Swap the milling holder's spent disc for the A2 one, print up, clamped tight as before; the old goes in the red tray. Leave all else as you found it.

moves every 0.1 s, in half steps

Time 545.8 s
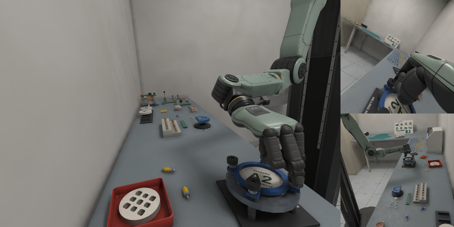C515 R553555318514590459507458410000t528553597i522565651m507552590r487548580e613509410

R495500554
R526500540i501494498
R545500502i500499500
R544502470i500501500
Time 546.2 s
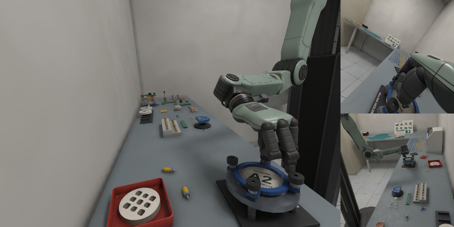C515 R558555323513590459507458409000t527552597i524553647m507552590r487548580e618511414

R523502451i500502501
R496504445i499504501
R466502467i499503501
R449500501i499504501
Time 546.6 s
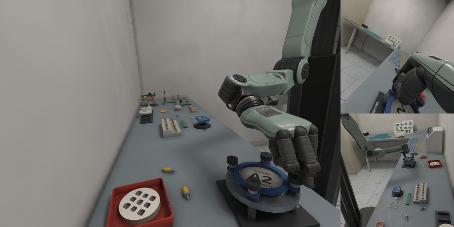C515 R558555315514590460507458409000t527553597i523559649m507552590r487548580e616510411

R452498537i499503501
R469498558i500499500
R504500553
R534500529i501493498
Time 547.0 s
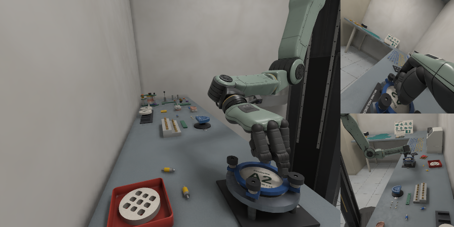C515 R553555324513590459506458410000t528553597i523560650m507552590r487548580e614510413

R547502490i500496499
R545502461i500498499
R520502449
R486502448i499504502
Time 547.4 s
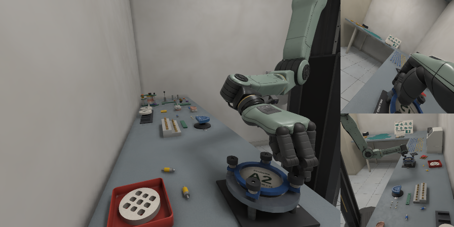C515 R561555317514590460507458409000t527552597i524554648m507552590r487548580e619511413

R453500465i499502501
R437498485i499503501
R457498499
R485498503i500501500
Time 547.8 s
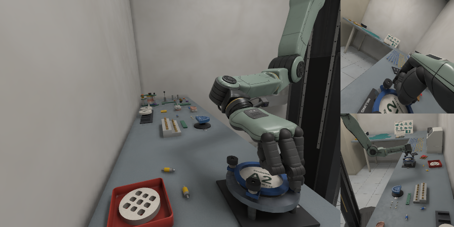C515 R551555314514590459507458409000t528553597i523558649m507552590r487548580e610508408

R499498502
hold
Ri500499500
Ri500499500
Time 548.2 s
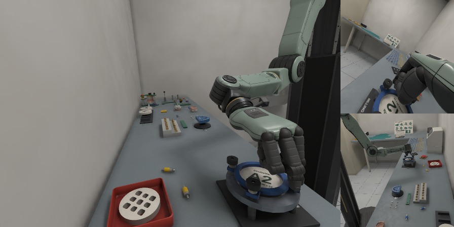C515 R552555314514590459507458409000t528553597i523558649m507552590r487548580e610508408

R500484500
R500456500
R500452500
R502476501
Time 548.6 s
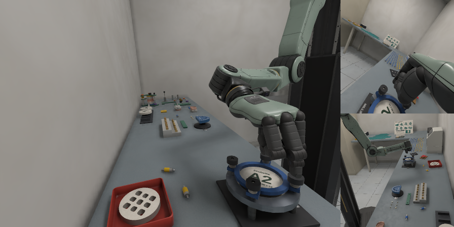C515 R552547314513590459507458409000t528553597i523558649m507552590r487548580e610508408

hold
hold
hold
hold
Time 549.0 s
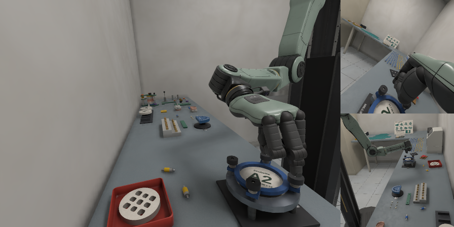C515 R552548314514590459507458409000t528553597i523558649m507552590r487548580e610508408

hold
hold
Rt500500502i500503501
Rt499499517i498520504m500501513
Rt496481544i499542505m499515539
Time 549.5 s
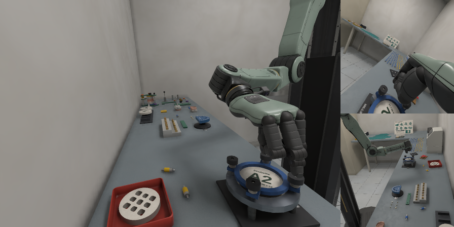C515 R552548314514590459507458409000t527553601i523563651m507552593r487548580e610508408

Rt493448549i503556500m499551555
Rt493436532i507545498m501567544
Rt496454509i506528495m501551519
Rt499478498i506516496m502530503
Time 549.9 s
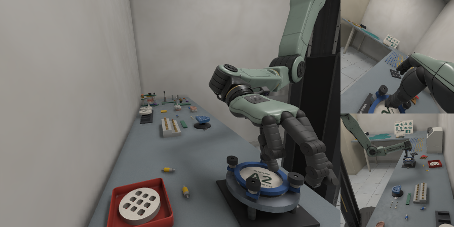C515 R552548314514590459507458409102t520494649i528616652m507614650r487548580e610508408

hold
hold
hold
R510500503514500503500t500503501i500497500m500496500
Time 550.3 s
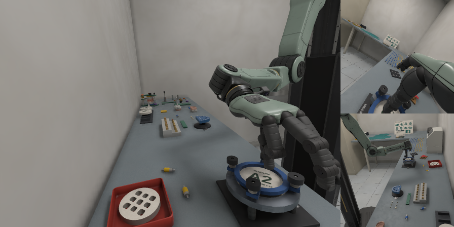C515 R552548314514590459507458409115t520488648i531624650m508626650r487548580e610508408

R517500507529502510500t500506501i500493500m500493500
R520500509539502513500t500509501i500491500m500490500
R522500510542502515500t499510500i500493499m500489500
R520500509539502513500t499510500i500493499m500489500
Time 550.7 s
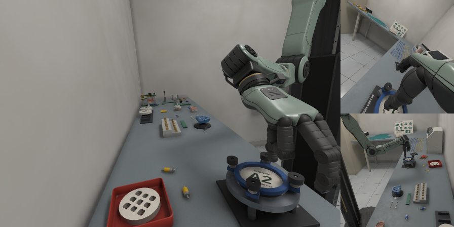C515 R555548317505599485508485402098t520497649i531613650m508615650r487548580e613508406

R518502508533502511500t500511500i500492500m500489500
R509500505519502506500t500511500i500490500m500489500
R503502502t500511500i500489500m500489500
R500514500t500510500i500489500m500489500
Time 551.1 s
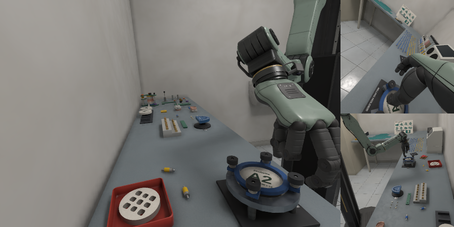C515 R558549319500600501507501400072t519510649i531601650m508601650r487548580e614508403

R500526500t500510500i500490500m500489500
R500530500t500509500i500490500m500489500
R500528500t500502500i500495500m500494500
R500518500t500502500i500494500m500495500
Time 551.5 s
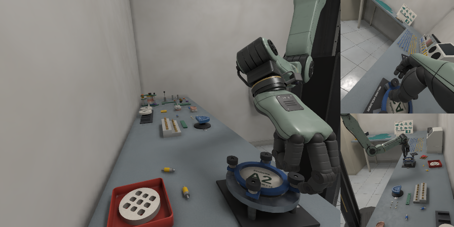C515 R557555319500600501507501400049t519520649i531590650m508588650r487548580e615509404

Rt500503500i500494500m500494500
Rt500504500i500494500
Rt500505500i500494500m500494500
Rt500505500i500494500m500494500
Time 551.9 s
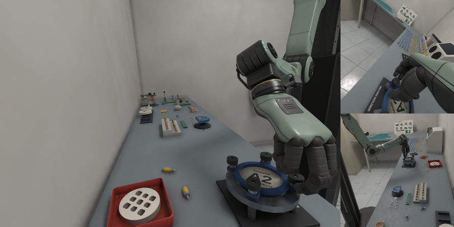C515 R557555319500600500507500400040t519523649i531583650m508582650r487548580e615509404

Rt500505500i500494500m500494500
Rt500506500i500494500m500494500
Rt500506500i500494500m500494500
Rt500506500i500494500m500499500
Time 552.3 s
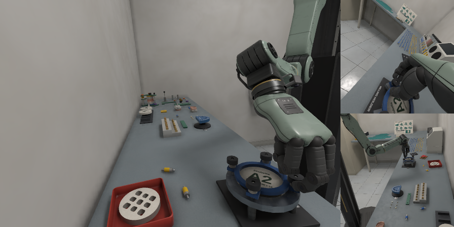C515 R557555319500600500507500400027t520530649i531576651m508576651r487548580e615509404

Rt500506499i500499499m500500499
Rt500506500
Rt500505500i500500499
Rt500504500
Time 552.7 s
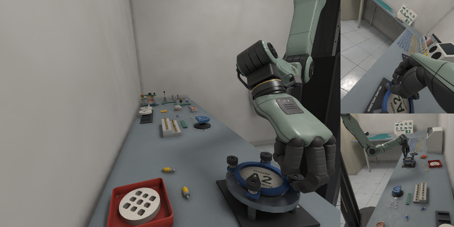C515 R557555319500600500507500400020t520537649i531576650m508577650r487548580e615509404

Rt500504499i499497500m500497499
Rt501514496i499492498m500491497r500500497
Rt502524492i498487496m499487495r500500496
Rt502526490i498486495m499486494
Rt502527490i498486495m499486494r500500496
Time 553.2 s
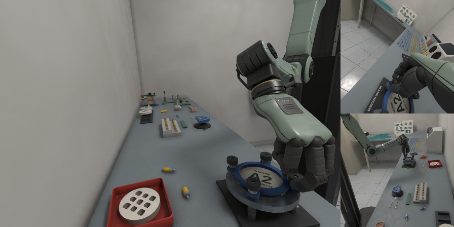C515 R557556319500600500507500400015t520539648i531574650m508574649r487548576e615509404

hold
Ri497486495r500500497
Rr500501497
hold
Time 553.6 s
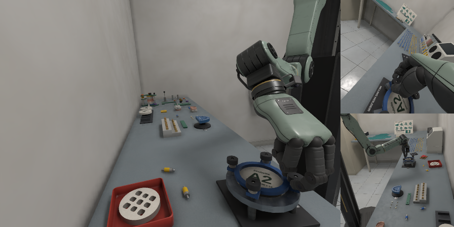C515 R557556319500600500507500400015t520539648i531574650m508573649r487549572e615509404

Rm500488495r500501497
hold
R502498501r500501497
R502496501
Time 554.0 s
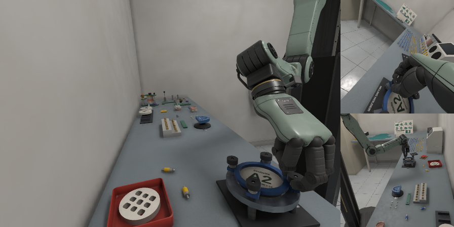C515 R557556319500600500507500400015t520539648i531574650m508574649r487550569e615509404

hold
Ri498485495r499501499
hold
hold
R502496501500520500500
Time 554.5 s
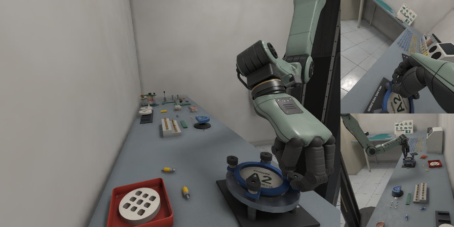C515 R557555319500600500507500400015t519539648i531574650m508574649r486551567e615509404

R502496501500544500500
R502498501499556502500
R502498501499562502500
R502496501500562500500
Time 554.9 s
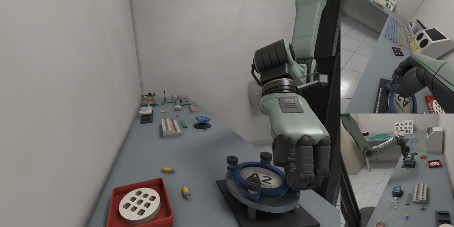C515 R558555319500600500467500405015t517540648i532573650m508574650r486551567e623512408

R500498500500560500500t506526490
R500498500499560502500
R500496500501560503500
R501496498502558501500
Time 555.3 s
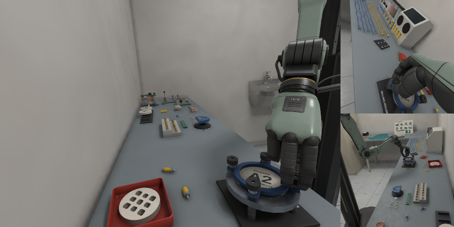C515 R558555319500600500429500430015t518540648i532573650m508574650r486551567e629513410

R501498498500558500500
R500496500500554500500
R500496500500534500500t507526490
hold
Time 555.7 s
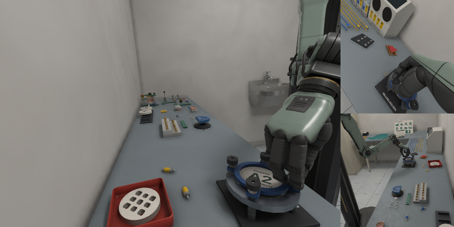C515 R558556318500600500408500460015t517540648i532573650m508574650r486551567e630512406

hold
Rt509526490
hold
hold
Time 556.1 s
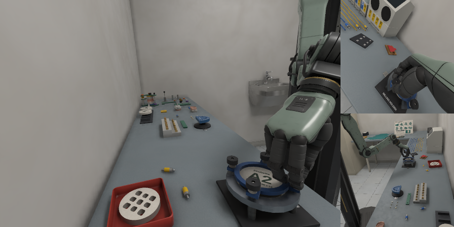C515 R558556318500600500408500461015t518539648i532573650m508574650r486551567e630512406

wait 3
Rt504514496i498493497m500493497
Rt499500500i500499500m500499500
Rt500499500i500501500m500501500
R501496503
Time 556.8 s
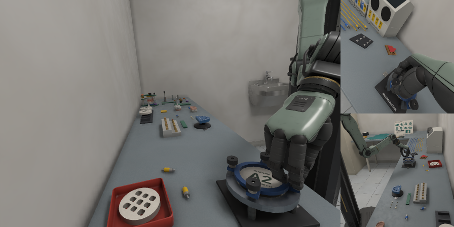C515 R558555318500600500408500461019t517537649i532574650m508575650r486551567e630512406

Rt501500500i500501500m500501500
Ri500501500
Rt501496499i500504499m500505499r500500501
R500500500t501493499i499508499m500508499r500498506
Rt501494500i499508500m500506500r500499506
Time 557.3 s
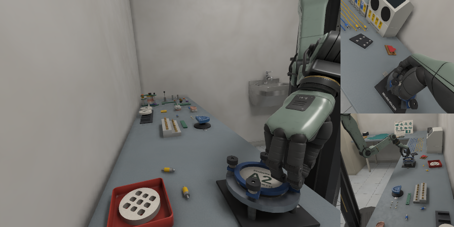C515 R558555319500600500408500461027t519534648i532579649m508580649r486551569e630512406

Ri499504501m500502501r501499506
Ri499500501r501499506
Rm500499500r501499505
Rr500499504
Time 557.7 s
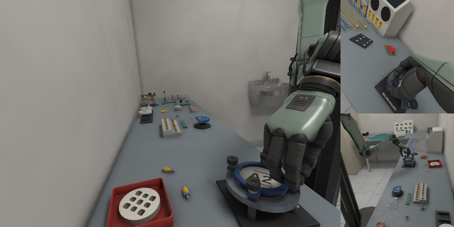C515 R558555319500600500408500461033t519530648i531583650m508582650r487549577e630512406

hold
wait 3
R500502500
hold
hold
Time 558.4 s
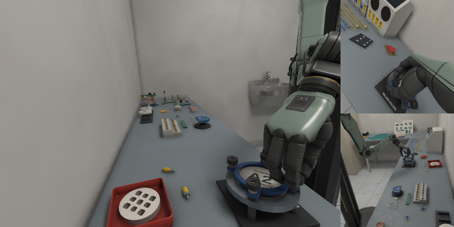C515 R558555319500600500408500461033t519530648i531582650m508582650r487548579e630512406

hold
R500484500
R499468502500496500500
R486468513500478500500
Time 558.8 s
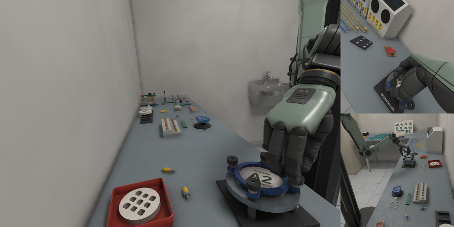C515 R558551319500600500410500457033t519530648i531582650m508582650r487548579e629512406

R473478524500458500500
R466486527500448500500
R467492525500446500500
R471498523500446500500
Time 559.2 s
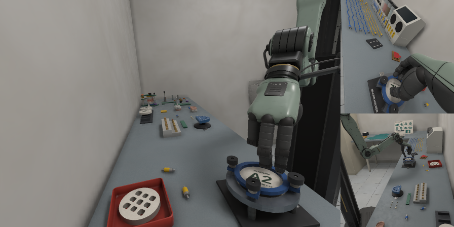C515 R551548325500600500433500426033t519530648i531582650m508582650r487548579e626512410

R472500521500446500500
R473500524500444500500
R472500525500442500500
R470500524500442500500
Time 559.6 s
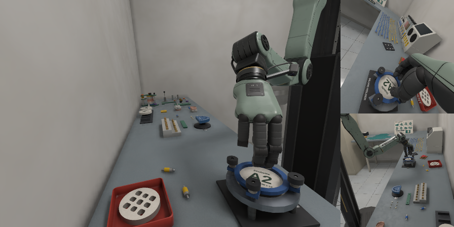C515 R545548330499600500471500404033t519530648i531582650m508582650r487548579e618511409

R467500525501440498500
R466500527501436498500
R464502528500434500500
R463512529500436500500
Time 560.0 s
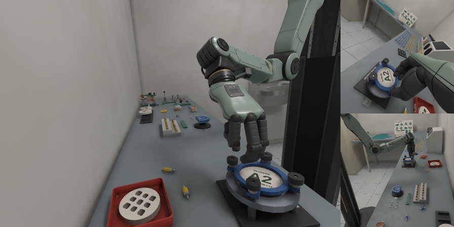C515 R537549336500600500520500402033t519530648i531582650m508582650r487548579e603505406

R465522529501444498500
R479530518501466498500
R494532506t501501501i500497500m500497500
R503520499t501504501i500494500m500495500
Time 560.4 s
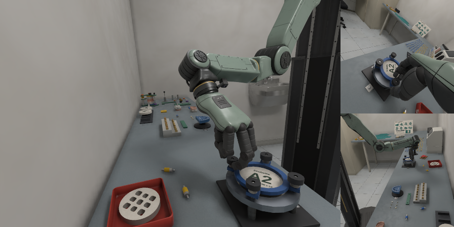C515 R533555339501600500540500408032t519530649i531582650m508582650r487548579e593499403

Rt500505500i500494500m500495500
Rt500506500i500493500m500495500
Rt500506500i500494500m500495500
Rt500505500i500498500m500494500
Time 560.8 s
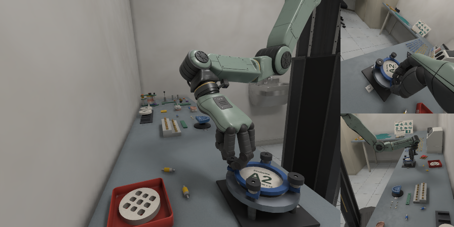C515 R533555339501600500540500408020t520536649i531575651m508575651r487548579e593499403

R499500502t500506498i499495498m500497498
Rt501516494i498490496m499493496r500500497
Rt503526491i498485495m499488494r500500496
Rt503527490i498484495m499487494
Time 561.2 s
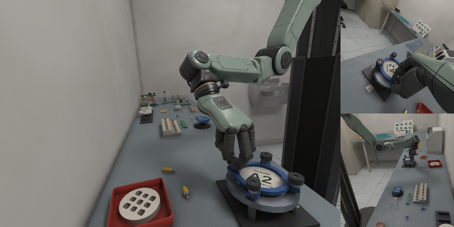C515 R534556339501600500540500408017t519538648i531574650m508575650r487548576e593499403

Rr500500497
Rr500500497
Rr500500497
Rr500501497
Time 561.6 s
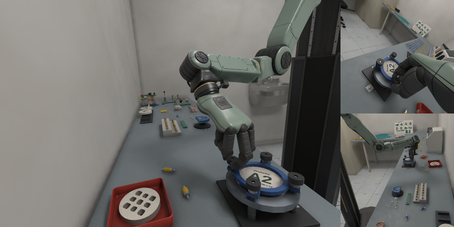C515 R533556339501600500540500408016t519539648i532573650m508575649r487549573e593499403

Rr500501497
R498498499499506502500
R500498500499526502500m500487495r500501497
R500498500500548500500
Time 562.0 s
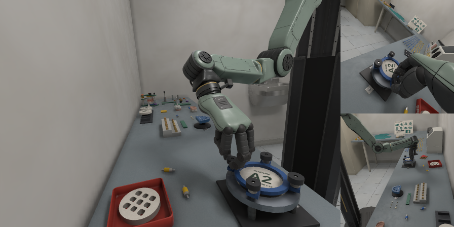C515 R533556339500600500527500404016t520539648i532573650m508574649r487550569e596501405

R500498500502564501500
R500500500502572501500r500502499
R500500500499572502500
R500498500499572502500
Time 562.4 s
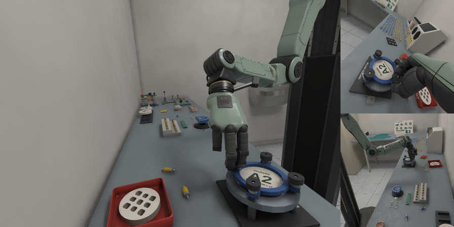C515 R534556339500600500473500404015t521539648i532573650m508574650r487552568e610508410

R500498500500568500500
R500500500500562500500
R500498500501560503500
R500498500502560501500
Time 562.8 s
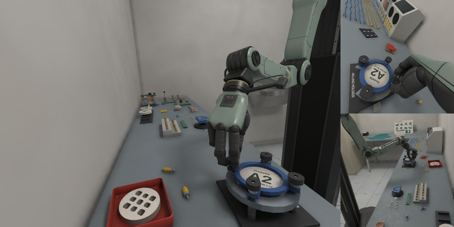C515 R534556339500600500431500428015t521539648i532573650m508574650r487552568e620512412

R500500500500560500500
R500498500500560500500
R500498500500560500500
R500498500500560500500
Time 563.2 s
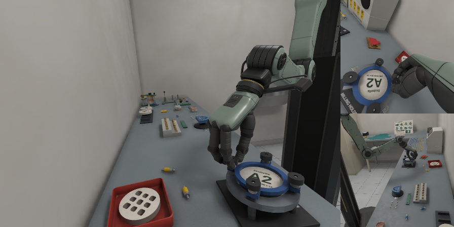C515 R534556339500600500406500466015t521539648i532573650m508573650r487552568e624512411

R500498500502562501500
R500498500502564501500t500525491i496484494
R500498500500568500500
R500498500500572500500
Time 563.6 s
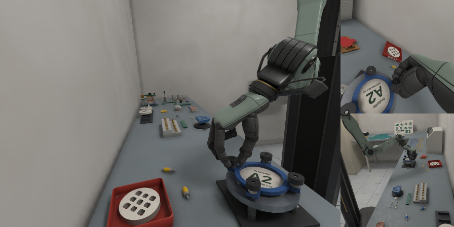C515 R534556338500600499401500516015t520539648i531573650m508573650r487552568e622510404

R500498500501574498500
R499498502501576498500
R499498502501576498500
R500498500501578498500
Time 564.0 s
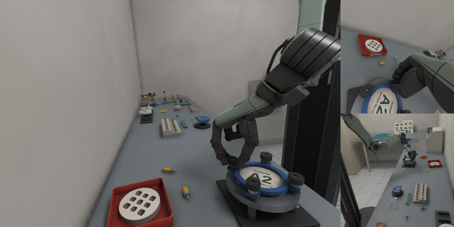C515 R534556338500600499427500568016t520538648i531573650m508573650r487552568e614504390

R500498500502574501500
R499498502502564501500
R499498502501542498500i497485495m500489495
R501498503499518497500t500519494i498488496m500492497r500500499
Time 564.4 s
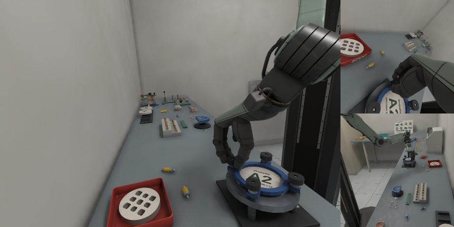C515 R533556338500600501460499592016t519538648i531573650m508574650r487552568e604494379

Rt501520494
Rt501519494i497489496
R502498501500500500500t501522492i497487495m500491495
hold
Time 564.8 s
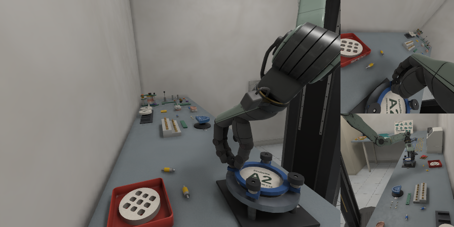C515 R533556338500600500461500592016t519538648i531573650m508574649r487552567e604494378

Rm499491496
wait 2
Rt501511497i498494498m500495498
Rt501500500i500501500m501500500
Rt500499500m501501500
hold
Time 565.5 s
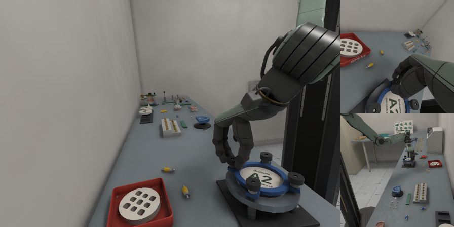C515 R534555338500600500461500592019t520536649i532574650m508575650r487552567e604494378

R500500500t499500500i500500499m500501500
Rm500501500
Rt500496500i500505500m500505500r500500501
Rt500493500i499509500m500507500r500498506
Rt501494500m500505500
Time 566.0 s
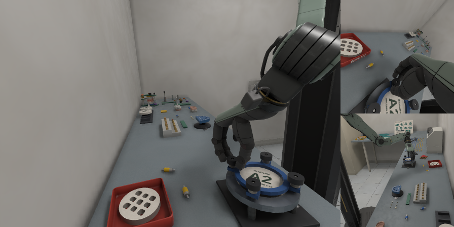C515 R534555338500600500461500592028t519532649i532579650m508579650r487551568e604494378

Rt501498500i499503500r500499506
Rr500499506
Rt500501500r500499506
Ri500499500r500498505
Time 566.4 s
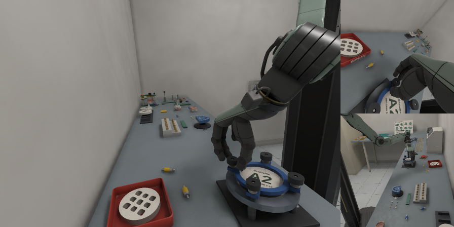C515 R534556338500600500461500592033t520530649i531582650m508582650r487549577e604494378

Rr500499503
hold
hold
R500482500
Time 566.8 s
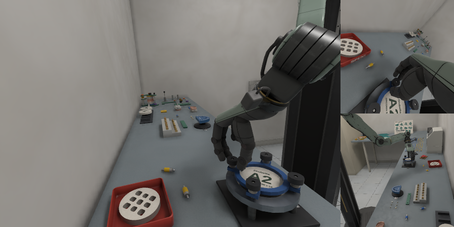C515 R534555338500600500461500592032t520530649i531582650m508582650r487548580e604494378

R500468500500494500500
R499470493500464500500
R502480488500434500500
R503484483500420500500
